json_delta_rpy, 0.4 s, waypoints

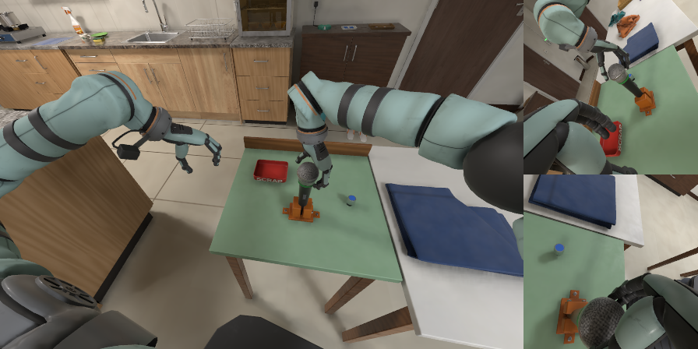R 513 78 204, 19 36 -91, -42 -81 -41, 65, tips 13 0 105, 18 78 106, 4 78 105. L 384 304 273, 0 0 -100, -73 68 0, 48, tips 12 -9 104, 18 -69 105, 4 -70 105. Base. Camera 140 36 583, 62 30 -73, 39 -92 -5

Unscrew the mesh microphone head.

{"right": {"position": {"x": -1.3, "y": 1.0, "z": -0.9}, "rotation": {"roll": -0.2, "pitch": 0.0, "yaw": -53.7}, "thumb": {"thumb_x": 0.1, "thumb_y": 0.1, "thumb_z": 0.0}, "index": {"index_x": -0.1, "index_y": -0.2, "index_z": 0.0}, "middle": {"middle_x": 0.0, "middle_y": 0.2, "middle_z": 0.0}}, "left": {"position": {"x": -0.3, "y": 0.3, "z": 0.0}, "thumb": {"thumb_x": 0.6, "thumb_y": 0.4, "thumb_z": 0.2}, "index": {"index_x": 0.0, "index_y": -0.3, "index_z": 0.4}, "middle": {"middle_x": 0.0, "middle_y": -0.1, "middle_z": 0.3}}, "base": {"forward": -0.4, "left": 0.1, "turn_left": 0.0}}
